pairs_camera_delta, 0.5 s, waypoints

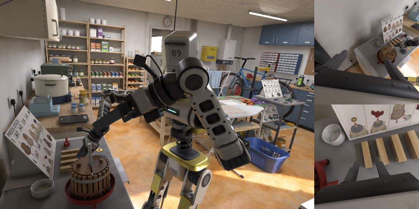R -408 280 986, -58 81 -2, -42 -28 86, 47. L -101 39 451, -83 47 31, 32 -7 95, 110. Base. Camera 601, 7 -96 -28

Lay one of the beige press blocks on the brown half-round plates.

R: position x=-14 y=+38 z=+6 rotation rx=-0.1 ry=+0.1 rz=+0.2 grip=-8 | L: position x=+0 y=+1 z=+0 rotation rx=+0.0 ry=-0.7 rz=+0.0 | base forward=+0 left=+0 turn_left=+0.0
